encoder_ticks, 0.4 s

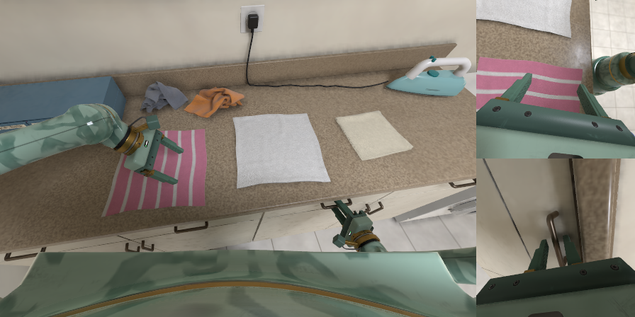R joints 31 62 -112 96 -50 -74 75, 313 -342 817, 90 15 -42, 41 6 91, 30. L joints 54 62 -72 116 109 -66 -30, 373 177 997, 0 -57 -82, -100 1 -1, 89. Torso joints 439. Base. Head 0 58. Camera 105 0 1462, 53 0 -85, 0 -100 0
2402,2750,776,3143,1474,1211,2902,30,2664,2753,1225,3364,3290,1302,1712,89,439,0,0,2048,2048,2709

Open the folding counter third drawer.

2402,2749,777,3141,1475,1214,2901,0,2664,2753,1225,3364,3290,1302,1712,89,439,0,0,2048,2047,2708
